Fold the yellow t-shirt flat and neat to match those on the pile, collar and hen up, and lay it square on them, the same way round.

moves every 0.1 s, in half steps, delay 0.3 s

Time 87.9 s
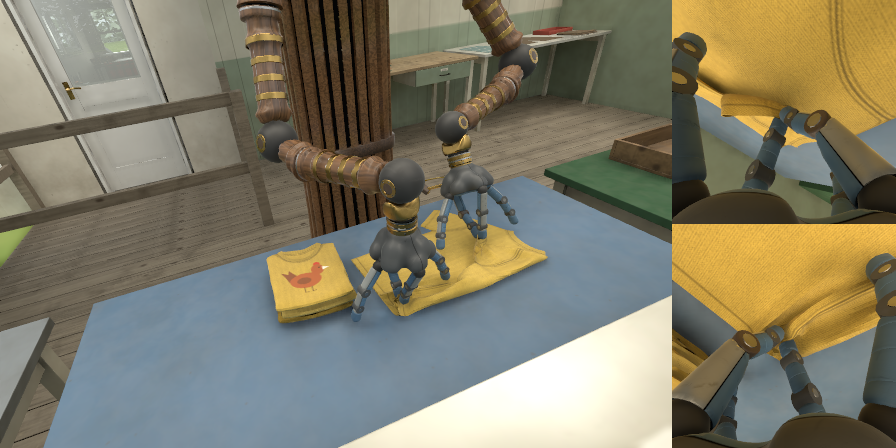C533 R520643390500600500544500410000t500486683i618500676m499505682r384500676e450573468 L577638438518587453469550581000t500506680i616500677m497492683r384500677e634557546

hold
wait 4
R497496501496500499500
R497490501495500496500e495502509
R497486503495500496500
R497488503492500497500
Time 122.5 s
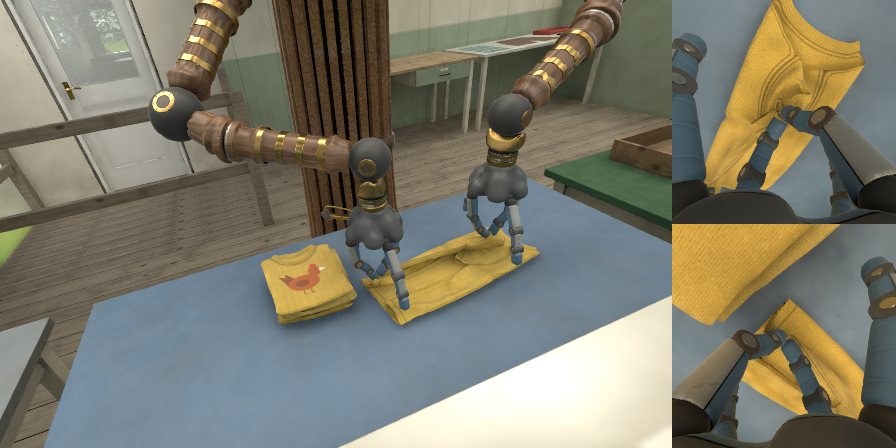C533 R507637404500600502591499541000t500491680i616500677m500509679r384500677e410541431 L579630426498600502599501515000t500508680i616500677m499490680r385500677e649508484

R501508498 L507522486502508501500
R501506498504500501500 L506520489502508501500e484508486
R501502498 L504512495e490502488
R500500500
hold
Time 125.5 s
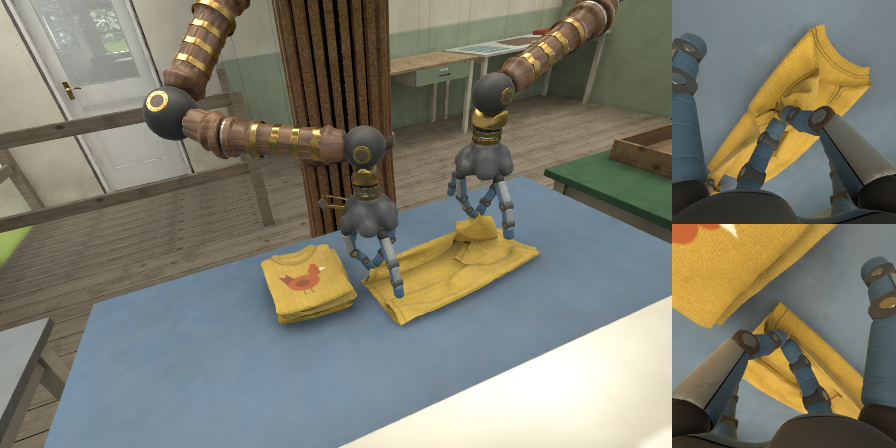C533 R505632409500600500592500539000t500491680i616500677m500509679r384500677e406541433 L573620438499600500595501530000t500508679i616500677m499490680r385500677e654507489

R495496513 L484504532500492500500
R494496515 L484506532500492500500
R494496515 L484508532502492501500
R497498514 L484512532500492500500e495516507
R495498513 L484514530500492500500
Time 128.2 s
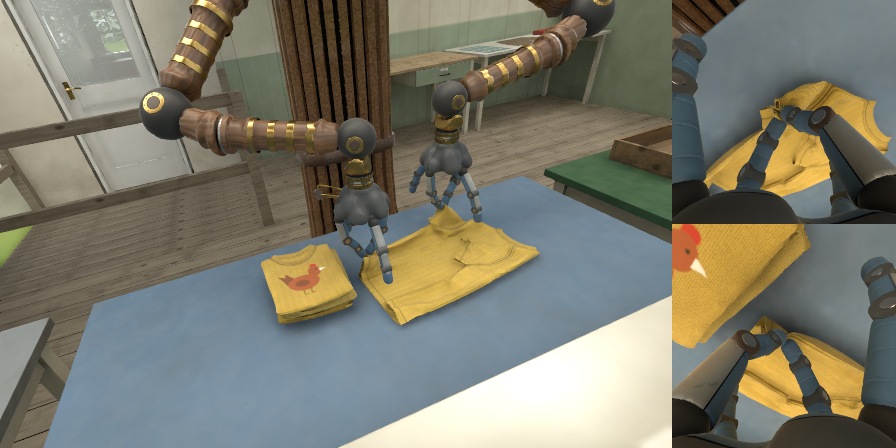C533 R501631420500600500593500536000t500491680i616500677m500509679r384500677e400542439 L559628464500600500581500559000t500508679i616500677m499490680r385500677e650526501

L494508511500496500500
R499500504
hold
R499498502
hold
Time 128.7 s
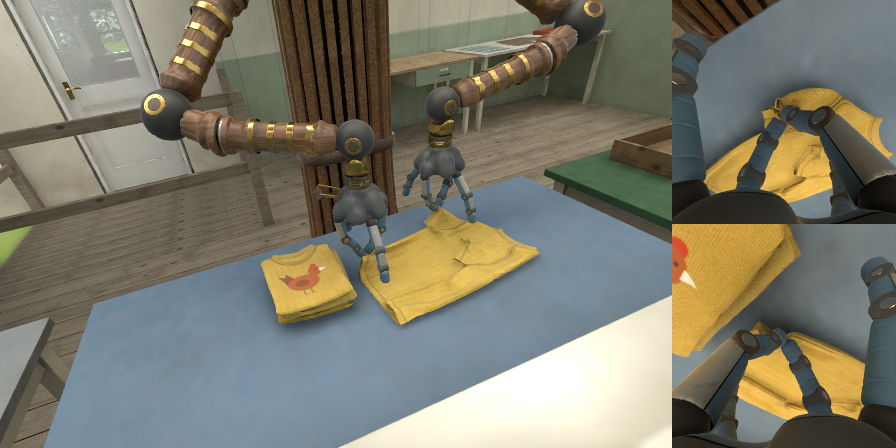C533 R501633422500600500594500534000t500491680i616500677m500509679r384500677e400543440 L556631467500600500577500563000t500508679i616500677m499490680r385500677e649529503

hold
R503496499 L506488496498504499500
R504494495 L513476488498508499500
R505494493 L518472481500510500500
R503494492500498500500 L518474481502510501500
R503494491 L518476481500510500500
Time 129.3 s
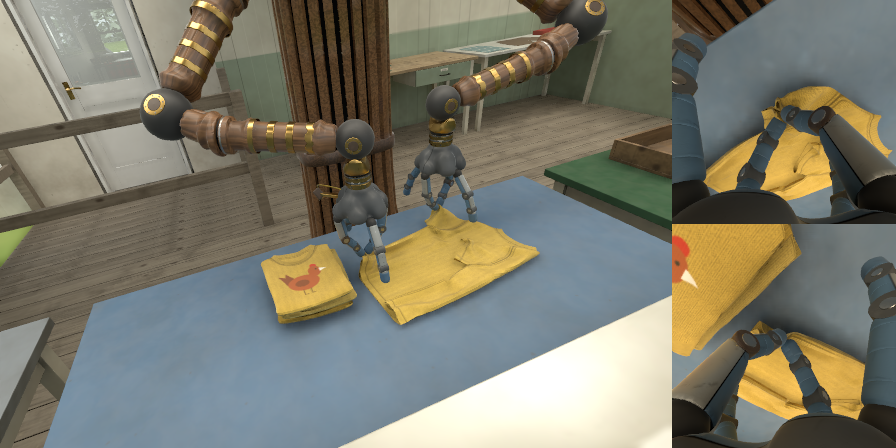C533 R501632421500600500594500534000t500491680i616500677m500509679r384500677e400543440 L558629466500600499579500561000t500508679i616500677m499490680r385500677e650527502

R503494491 L516478480500508500500
R505494493500498500500 L516484480500508500500
R505494493 L518486479500510500500
R503496491 L519488477500512500500
R504498489 L520490475500512500500e507470481
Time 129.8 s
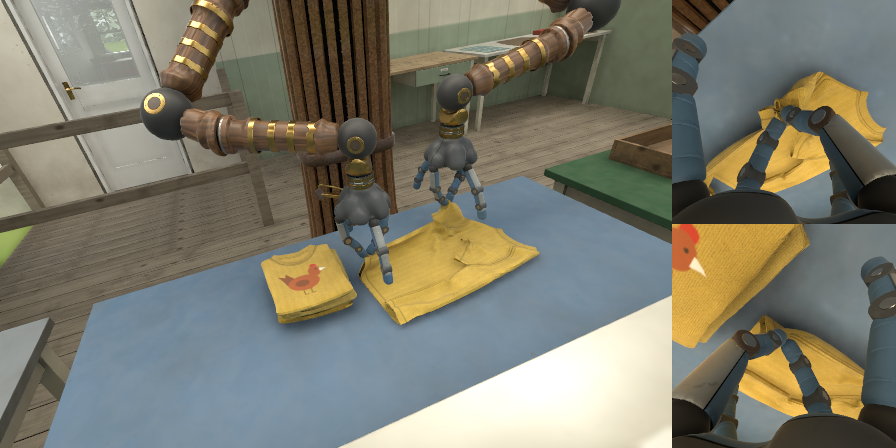C533 R502631419500600500594500535000t500491680i616500677m500509679r384500677e401542438 L562623460500600500584500554000t500508679i616500677m499490680r385500677e652521500

R504498489 L518492475500512500500
R504496489500498500500 L517492470498512499500
R503496491 L517492472498512499500
R503498491498498499500 L517494472500512500500
R504498489 L517496472500512500500
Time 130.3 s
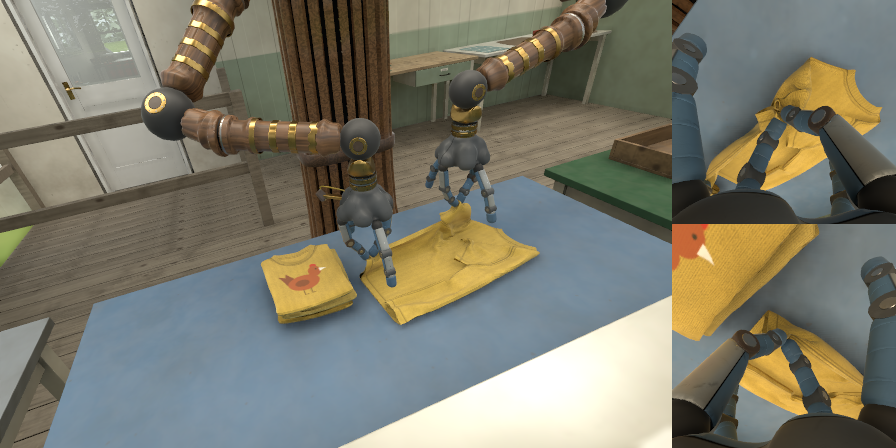C533 R504630415500600500593500536000t500491680i616500677m500509679r384500677e403542436 L567621452500600500590500543000t500508679i616500677m499490680r385500677e655512495

R505500487500498500500 L516500474500512500500
R507502488 L516504474500510500500
R507504488500498500500 L517508472497512501500
R505508487498498499500 L517514472498512499500
R505510487498498499500 L516516474500512500500
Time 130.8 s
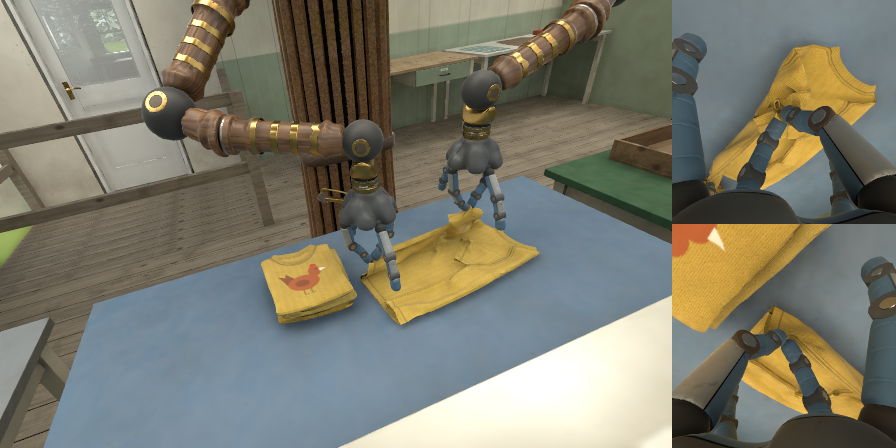C533 R505630412500600500593500538000t500491680i616500677m500509679r384500677e404541435 L572620445500600500594500534000t500508679i616500677m499490680r385500677e655508492

R505510487500498500500 L516518474500512500500
R505510487500496500500 L513518475498512499500
R506510489 L512520479500510500500e489496483
R503510491502498501500 L511520481502510501500
R503510491504498501500 L511520483503510503500
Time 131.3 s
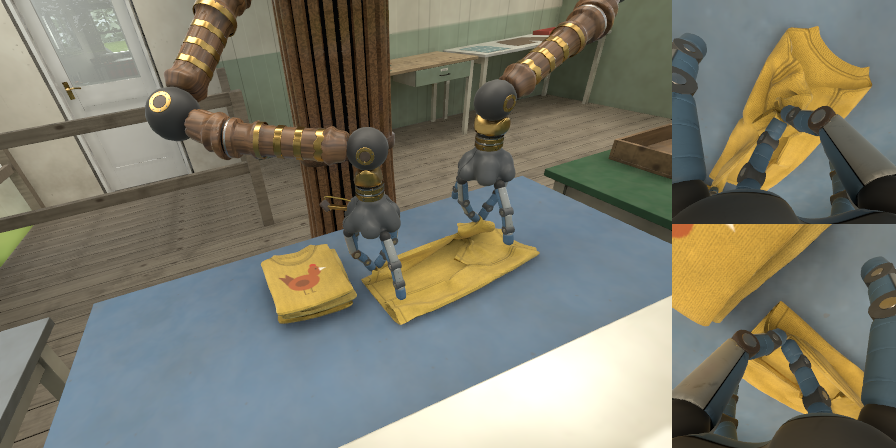C533 R507633407500600500591500540000t500491680i616500677m500509679r384500677e408541432 L576625436500600500598500521000t500508679i616500677m499490680r385500677e653507488

R505512491504500501500 L508522484503510503500
R505510491504500501500 L508522484504510501500
R505510493504498501500 L509524486504510501500
R504512495504498501500 L507526488504508501500
R502512494504500501500 L506524489504508501500
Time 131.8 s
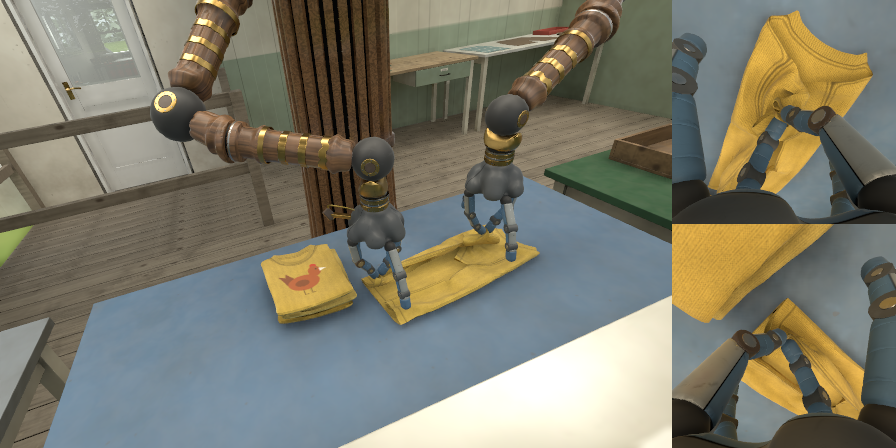C533 R508636404499600503591500541000t500491680i616500677m500509679r384500677e411541431 L579631431498600503599501513000t500508679i616500677m499490680r385500677e651507485

R501506496502500501500 L505514493502506501500
hold
hold
hold
hold
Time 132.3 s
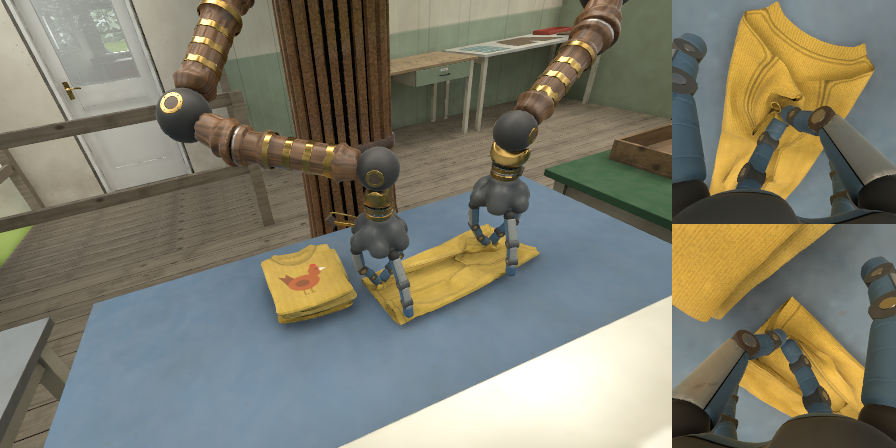C533 R509639403498600506591499542000t500491680i616500677m500509679r384500677e414542429 L581637428497600507600502506000t500508679i616500677m499490680r385500677e647510482

R500498500502500501500 L500500500504500501500
R499498497504500501500 L501498498508500503500
R499498497504500501500 L501496496509500503500
R499498497506500502500 L501496496511500504500
R499496497 L501496496511500504500
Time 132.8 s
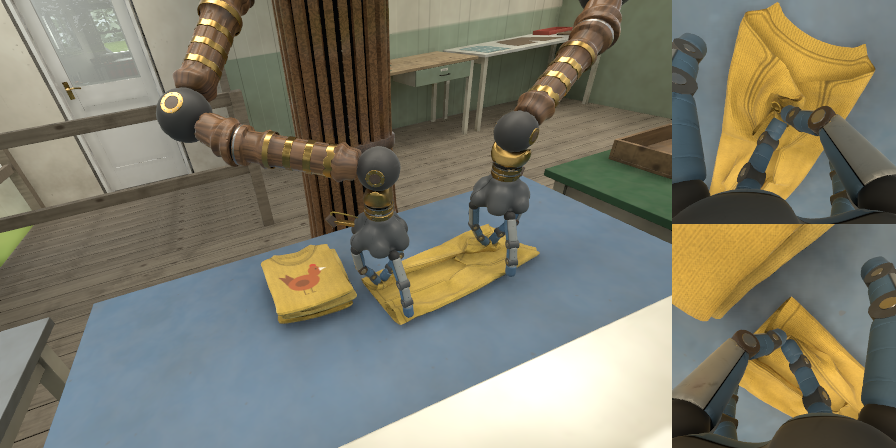C533 R509639402497600508591499542000t500491680i616500677m500509679r384500677e415541429 L581637428496599509600503506000t500508679i616500677m499490680r385500677e647510482

R499496497504500501500 L501498498509500503500
L500498500e493500491
Le496496492
hold
hold
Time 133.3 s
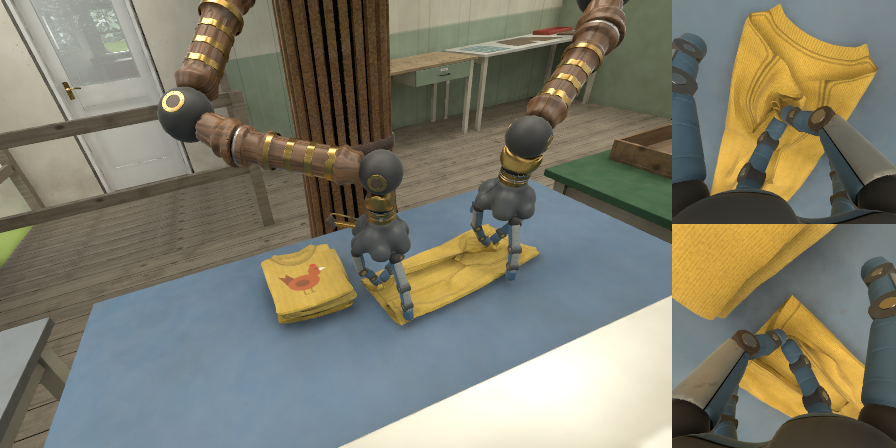C533 R509639401496599511591499542000t500491680i616500677m500509679r384500677e416541428 L581636427493598518600506506000t500508679i616500677m499490680r385500677e645510480

Rm500470479 L500498500m501531478r499500500
R502498501t500515489i508500496m500479485r492500496 L501498498t500487490i508500496m501521485r492500496
R503498499t500500496i520500488m500497495r483500491 L501498498t500503496i517500491m501502494r480500489
R503498499t500490499i521500488m500510500r478500487 L503498499t500515500i522500487m501488499r480500488
Rt500489500i516500489m500513501r480500487 L503498499t500516501i520500487m501485501r484500489
R502498501t500489501i514500489m500514502r485500489 L501498498t500513502i515500489m501484503r486500489
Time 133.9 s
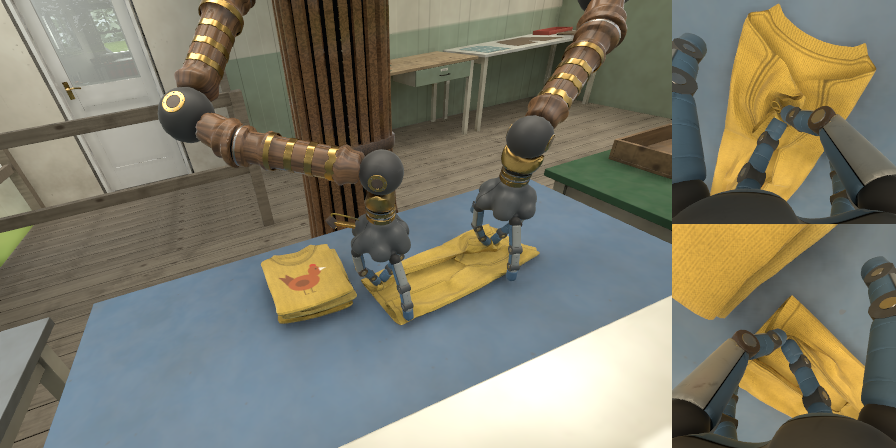C533 R509639401496599511591499542000t500490680i620500676m500509679r381500675e417541427 L581636426493598518600506506000t500509679i619500675m499490679r380500675e644510479

Rt500496500m500507501r491500492 Lt500504500i509500492m501493501
R501498498t500499500m500502500r496500496 L501498498
R501496498t500501500r497500497 Lt500499500i503500497m500501500
Rm500499500r497500497 L503498499i503500497
R502498501r497500497 Li503500497
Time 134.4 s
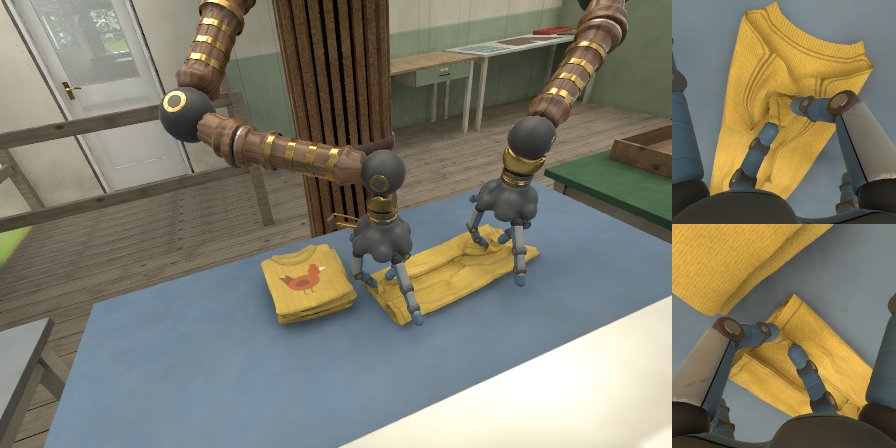C533 R509639401496599511591499542024t500479679i645500659m500522678r357500660e417541427 L581636426493598518600506506030t500525679i643500660m500475678r356500659e644510479

Rr497500497
Rr497500497
Rr497500497 Li503500497
L499498502
R501490503498500499500r497500497 L500492500498498499500i503500497
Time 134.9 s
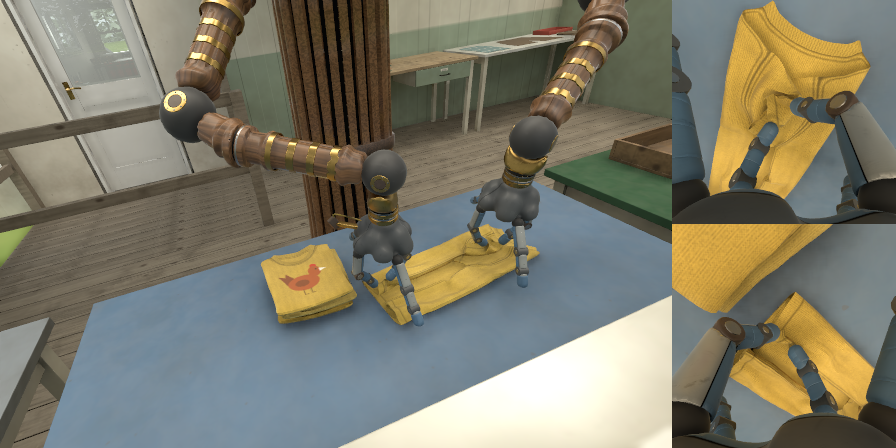C533 R510638400496599511591499542022t500479679i646500658m500521678r360500662e418541427 L582636425493598518600506506028t500524679i640500663m500476679r355500658e644510478

R504482501496500499500r497500497 L501486496496496499500i506500494
R504478500496502499500r497500497 L502482494494494498500
R506476500496502499500r497500497 L502478494492492497500
R508472501494502498500r496500496 L504476495493492495500
R506470500494502498500 L504476495493492495500
R506472500494502498500r494500495 L503478492492490497500
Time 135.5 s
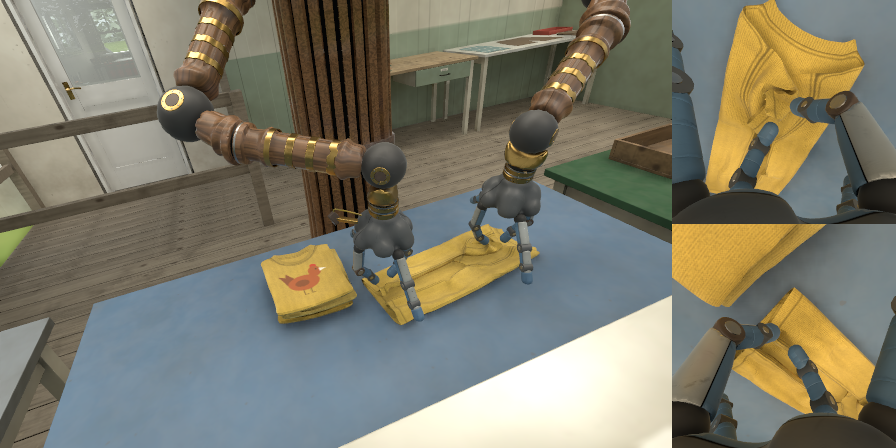C533 R511635400497600509591499541022t500479679i646500658m500521678r362500665e417540427 L582633424494599514599505510028t500524679i640500663m500476679r355500658e645508479

R507474498496502500500 L502478494494492498500e505486498
R506476500496502500500 L502480494495494496500
R506482500496502499500r495500496 L501484496497494497500
R503490503r495500496 L500492500498496499500
Rr495500496
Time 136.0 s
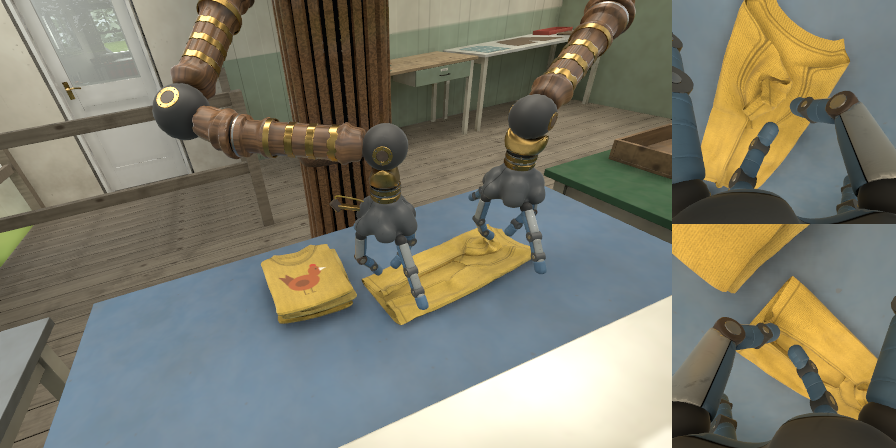C533 R513627399498600504592500540022t500479679i646500658m500521678r361500664e415539426 L583627421496600508598502517028t500524679i640500663m500476679r355500658e648504480

R499498502r496500496
Rr497500497
L499498504
L490498515498502499500
L483500528496502499500
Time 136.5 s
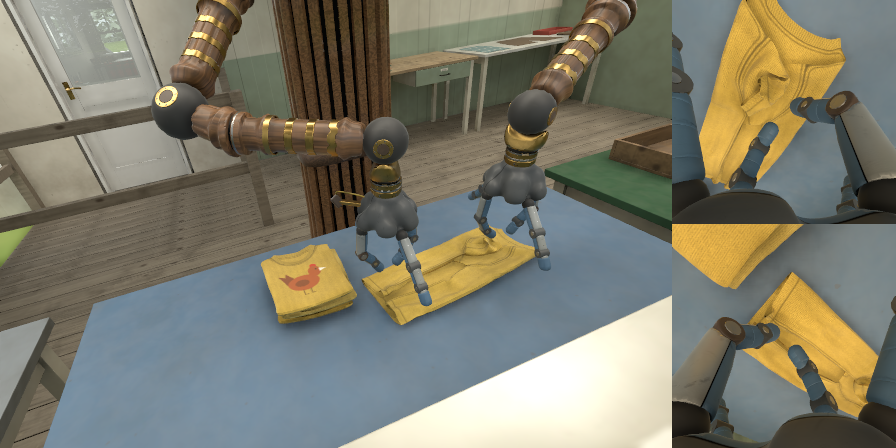C533 R513626399499600503592500539022t500479679i646500658m500521678r355500659e415539426 L583626421497600506598502520028t500524679i640500663m500476679r355500658e649503480

L481502534494500498500
L484502532496500499500
L484502530496502499500
L483504528496502499500
L484504526496502499500e499504502
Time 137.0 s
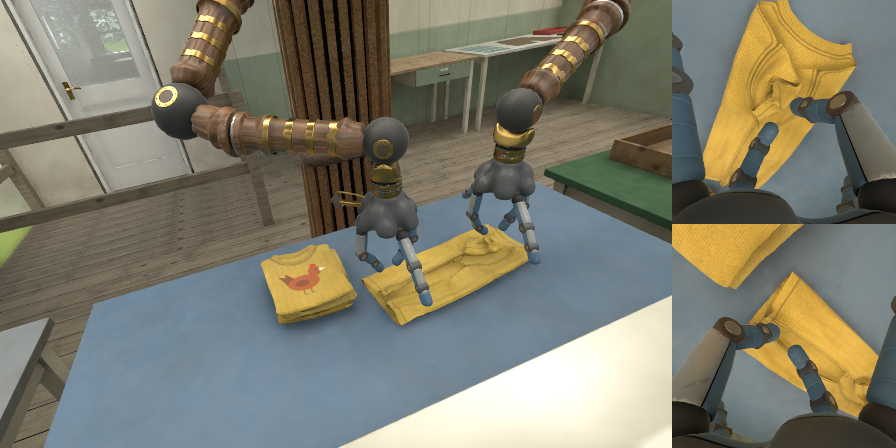C533 R513626399499600503592500539022t500479679i646500658m500521678r354500658e415539426 L580626427498600503598501519028t500524679i640500663m500476679r355500658e650504483

L487504525496502499500e498502499
L489508524
L488514526
L489518524500502500500
L490522520
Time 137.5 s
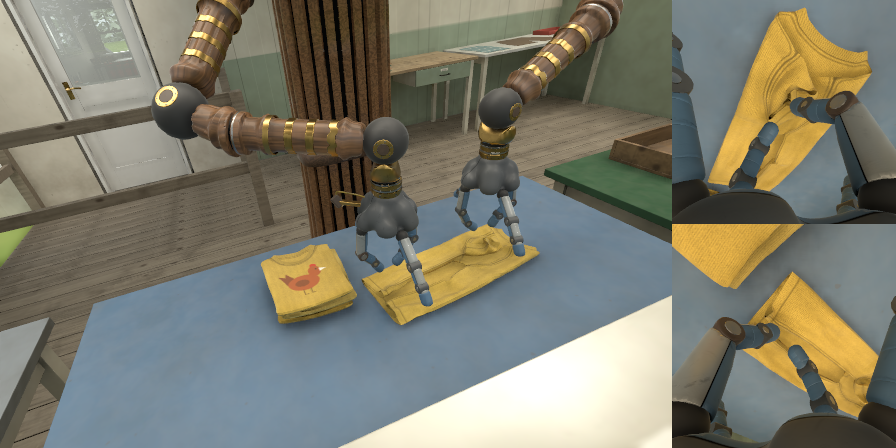C533 R513626399499600503592500539022t500479679i646500658m500521678r354500658e415538426 L576627433500600500599500517028t500524679i640500663m500476679r355500658e651505484

L495524513
L497524508
L499524504
L498524499
L501514492
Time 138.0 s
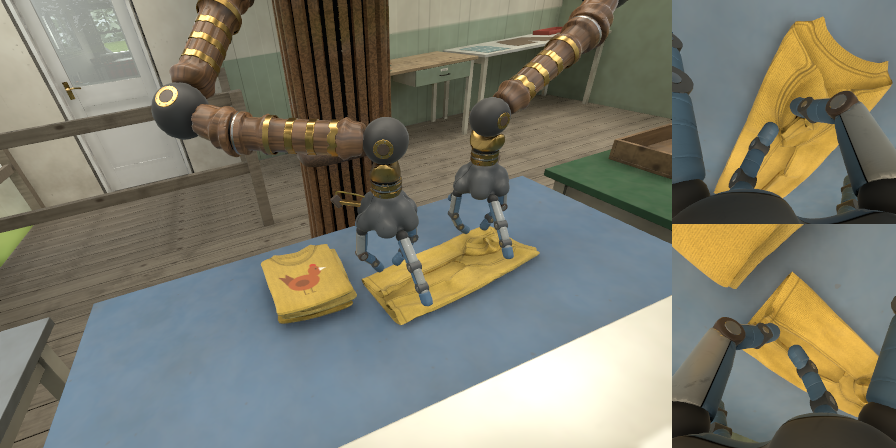C533 R513626399499600503592500539022t500479679i646500658m500521678r354500658e415538426 L574634437500600500599500516028t500524679i640500663m500476679r355500658e649510485

L502504484
L503498480
L505498481
L505498481e494492487
L505500481
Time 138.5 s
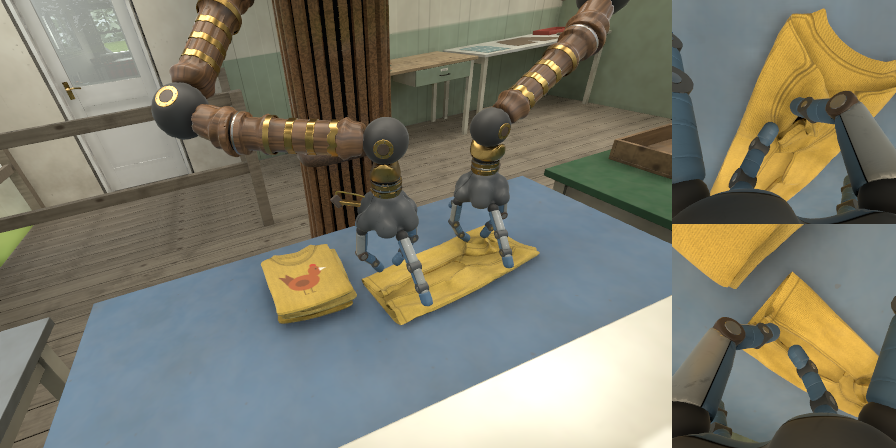C533 R513626399499600503592500539022t500479679i646500658m500521678r354500658e415538426 L574638434499600500599500516028t500524679i640500663m500476679r355500658e647512484

L505500481
L504498482
L504498482
L504498482
L505498481
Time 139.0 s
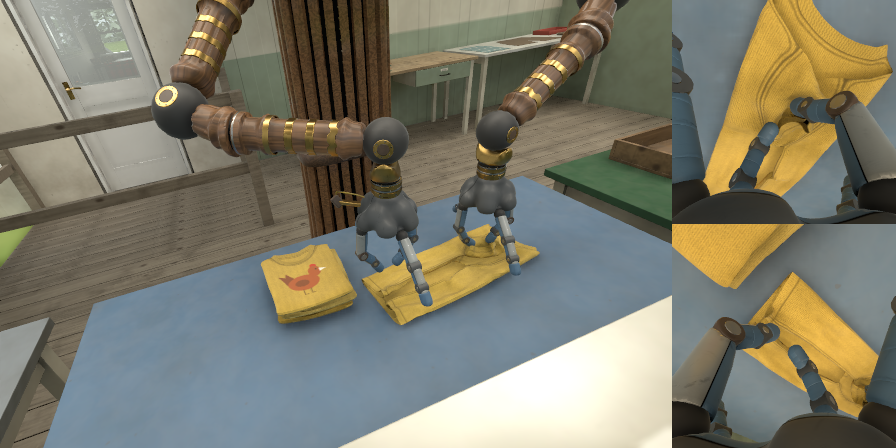C533 R513626399499600503592500539022t500479679i646500658m500521678r354500658e415538426 L576638428500600500599500516028t500524679i640500663m500476679r355500658e646511481

L505500481
L503500482
L504498482
hold
L501498498
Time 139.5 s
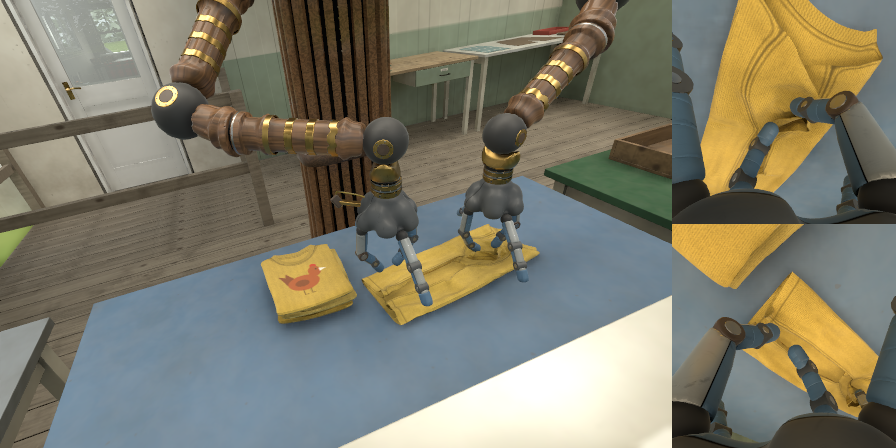C533 R513626399499600503592500539022t500479679i646500658m500521678r354500658e415538426 L577638423499600500599500516028t500524679i640500663m500476679r355500658e645511480

hold
hold
L503500491
L505500481
L505500476
L506500477e487496482
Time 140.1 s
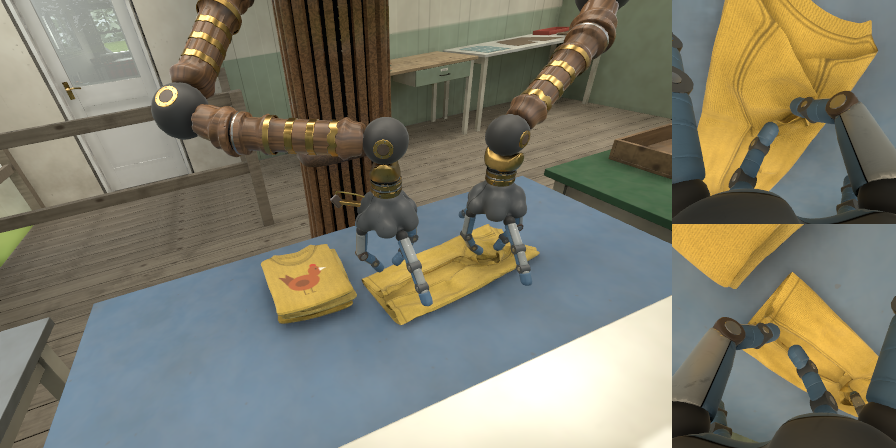C533 R513626399499600503592500539022t500479679i646500658m500521678r354500658e415538426 L578638420500600500599500516028t500524679i640500663m500476679r355500658e643511479

L506498479
L504498478
L503498480
L503498482
L504498482
